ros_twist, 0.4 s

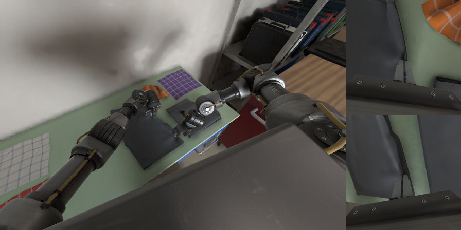R 406 -168 829, 17 38 -91, 24 -91 -34, 2. L 614 -70 830, 25 6 -97, 22 -98 0, 2. Base. Head -22 56. Camera 116 -27 1517, 52 -21 -83, -37 -93 0

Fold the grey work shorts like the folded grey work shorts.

right_twist: {linear: {x: 0.000, y: -0.001, z: -0.003}, angular: {x: 0.00, y: 0.00, z: 0.00}}
right_gripper: {position: 0.012}
left_twist: {linear: {x: 0.001, y: 0.002, z: -0.003}, angular: {x: 0.00, y: 0.00, z: 0.00}}
left_gripper: {position: 0.017}
cmd_vel: {linear: {x: 0.000, y: 0.000}, angular: {z: 0.000}}
head: {pan: 0.00, tilt: 0.00}
